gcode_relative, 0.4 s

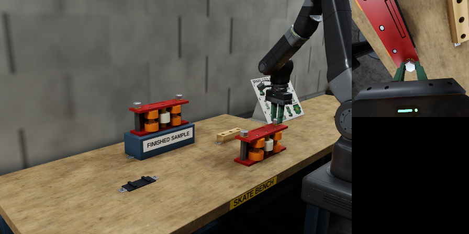R 441 -164 128, 0 0 -100, 95 -31 0, 28. Base. Camera -263 1031 504, 72 -64 -26, -67 -74 -1

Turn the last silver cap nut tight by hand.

G91 G1 X0.0 Y-0.1 Z-0.3 A0.2 B0.1 C-46.2 S0.0
